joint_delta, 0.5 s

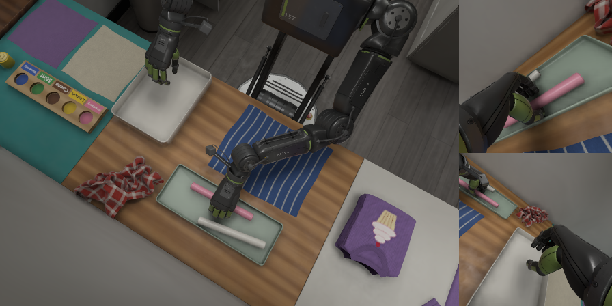R joints 85 78 -75 132 -117 73 -121, 425 -282 1000, 6 4 -100, 100 -1 6, 30, tips 15 24 125, 21 69 125, 4 70 125, -12 70 122, -28 72 109. L joints 56 5 -54 60 14 -66 48, 663 32 821, 10 0 -100, -99 -3 -10, 38, tips 15 -20 124, 21 -74 125, 4 -73 125, -12 -74 122, -28 -77 110. Torso joints 393. Base. Camera 771 102 1820, -26 -12 -96, -50 87 3

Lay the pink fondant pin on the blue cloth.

R500501501502501500500499t500500500i500500500m500500500r500501500l500500500 L500503501509498492501468t502476494i500515498m500511498r500513500l500513500 B500500500
